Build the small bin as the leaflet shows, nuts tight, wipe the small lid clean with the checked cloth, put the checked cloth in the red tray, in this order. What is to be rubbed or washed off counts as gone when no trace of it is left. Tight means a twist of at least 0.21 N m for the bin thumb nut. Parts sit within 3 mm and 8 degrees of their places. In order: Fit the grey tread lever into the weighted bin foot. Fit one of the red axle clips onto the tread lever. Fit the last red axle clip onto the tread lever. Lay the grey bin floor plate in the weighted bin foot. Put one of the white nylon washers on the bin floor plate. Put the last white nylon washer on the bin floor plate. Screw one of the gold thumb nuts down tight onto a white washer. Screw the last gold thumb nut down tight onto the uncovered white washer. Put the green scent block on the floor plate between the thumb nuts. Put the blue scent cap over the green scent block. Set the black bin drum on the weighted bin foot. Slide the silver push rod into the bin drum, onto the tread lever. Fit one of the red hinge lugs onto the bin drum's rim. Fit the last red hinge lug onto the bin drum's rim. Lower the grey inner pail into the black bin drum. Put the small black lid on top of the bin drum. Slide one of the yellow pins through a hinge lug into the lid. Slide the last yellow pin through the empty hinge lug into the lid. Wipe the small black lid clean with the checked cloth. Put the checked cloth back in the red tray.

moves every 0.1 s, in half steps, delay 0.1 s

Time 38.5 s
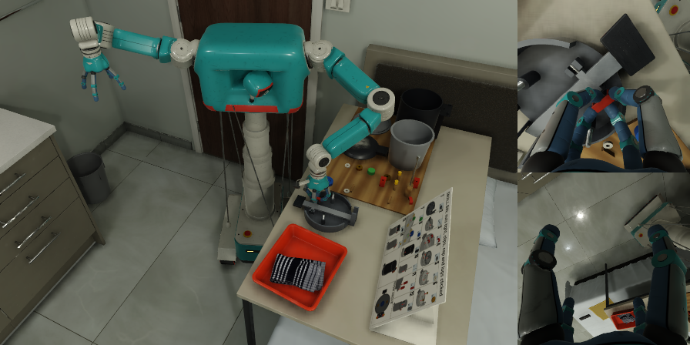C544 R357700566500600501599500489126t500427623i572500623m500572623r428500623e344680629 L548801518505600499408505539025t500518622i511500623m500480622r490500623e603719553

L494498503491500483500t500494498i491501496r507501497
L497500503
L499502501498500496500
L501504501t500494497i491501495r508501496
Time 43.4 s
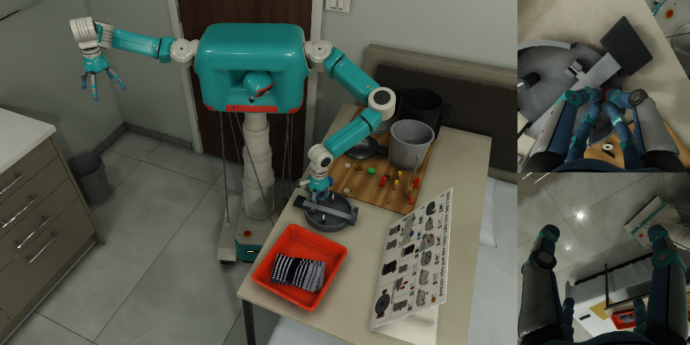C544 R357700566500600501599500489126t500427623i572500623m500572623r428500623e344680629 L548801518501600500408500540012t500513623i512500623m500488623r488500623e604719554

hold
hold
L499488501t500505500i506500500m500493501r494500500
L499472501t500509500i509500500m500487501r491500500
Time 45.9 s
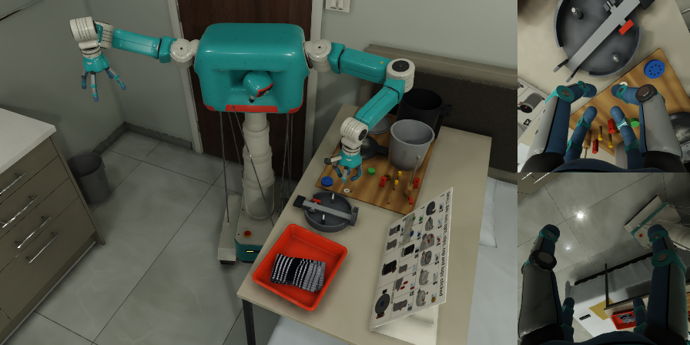C544 R357700566500600501599500489126t500427623i572500623m500572623r428500623e344680628 L573770515500600501408500540030t500522623i521500623m500478623r478500623e619699567

B533499477
R497502492e502492507 L497502492 B545499469
B554499464
B558498461
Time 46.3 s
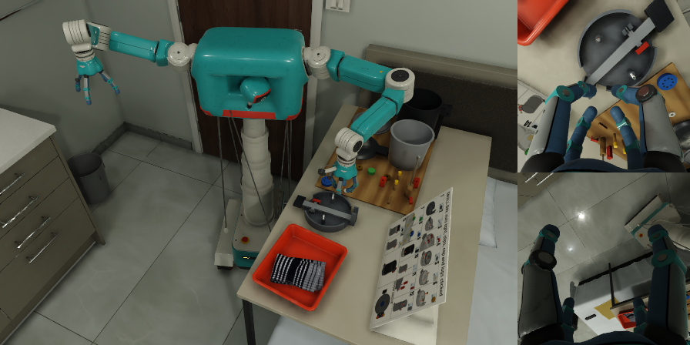C544 R352700560500600501599500484126t500427623i572500623m500572623r428500623e342679623 L565770497501600500410500544030t500522623i521500623m500478623r478500623e614699547

B559497463
B555496468
B546496476
B535495489
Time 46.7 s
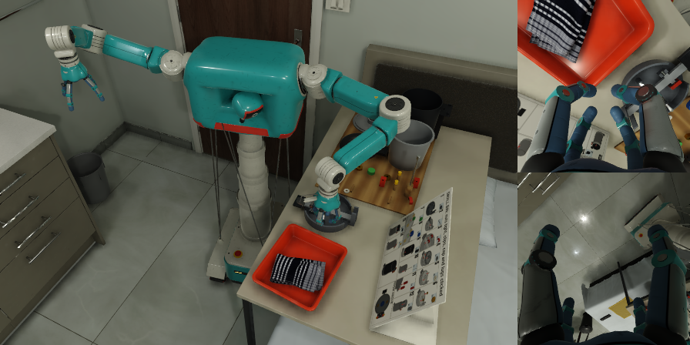C544 R341701552501600501596500472126t500427623i572500623m500572623r428500623e340679617 L545770464501600501417500555030t500522623i521500623m500478623r478500623e599699507

R503494507 L505494508 B522494503
B509493515
R503496506 B501493527
R504496505 L504496505 B499494533
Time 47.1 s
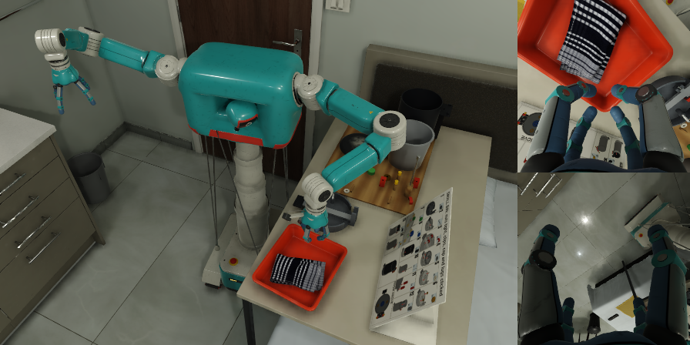C544 R337700547501600501595500469126t500427623i572500623m500572623r428500623e338679612 L538770452501600501418500558030t500522623i521500623m500478623r478500623e594699493

B499495543
R499500494 B499496556
L502500501 B499497566
R502498501 B499499568
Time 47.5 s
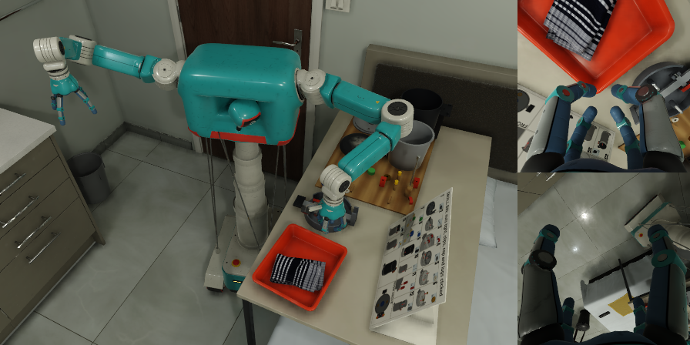C544 R342700530500600501598500481126t500427623i572500623m500572623r428500623e334680594 L553770461501600501412500547030t500522623i521500623m500478623r478500623e603699509

B500501565
B500503561
B500504553
R500498503 B501506540
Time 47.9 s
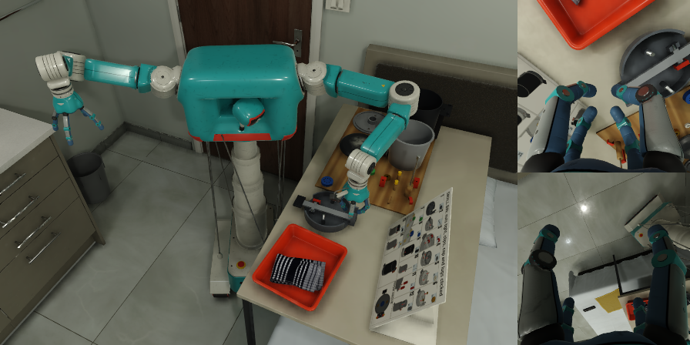C544 R353700505500600501600500500126t500427623i572500623m500572623r428500623e334680566 L574770478500600501405500530030t500522623i521500623m500478623r478500623e614699534

L500496500 B501507521
L499498498
R496496505 L497496500
hold
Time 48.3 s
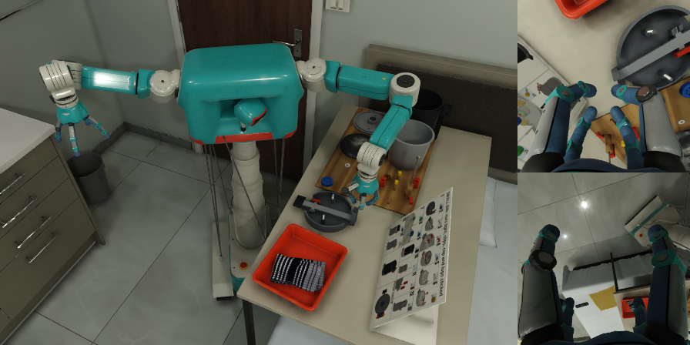C544 R359700496500600501600500507126t500427623i572500623m500572623r428500623e335680555 L581770484500600501403500523030t500522623i521500623m500478623r478500623e617699544

hold
hold
hold
hold
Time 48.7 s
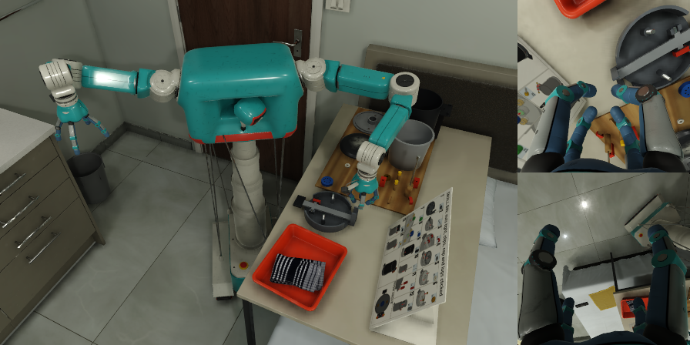C544 R359700497500600501600500507126t500427623i572500623m500572623r428500623e335679556 L581770485500600501403500522030t500522623i521500623m500478623r478500623e617699544

L516492511504460499500 B500500500
L536490521508422497500
L556494531508408494500
L568500537508406494500
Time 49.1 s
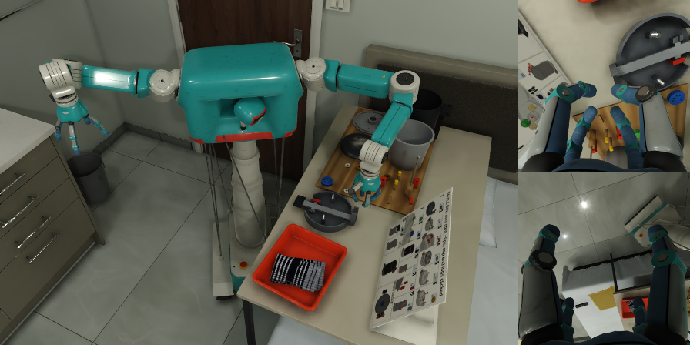C544 R359700497500600501600500507126t500427623i572500623m500572623r428500623e335679557 L584769488501600504400501494030t500522623i521500623m500478623r478500623e617698547

L580506543508406494500
L587510549508406491500
L591512551509408488500
L591516551509408488500
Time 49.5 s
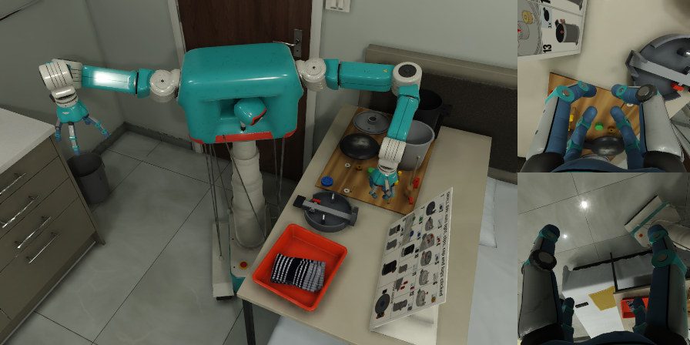C544 R359700497500600501600500507126t500427623i572500623m500572623r428500623e335679556 L601770496501599510428508431030t500522623i521500623m500478623r478500623e621696556

L590520550508408487500
L590522550508408484500
L586526548507408482500
L581532544507408480500e502502506
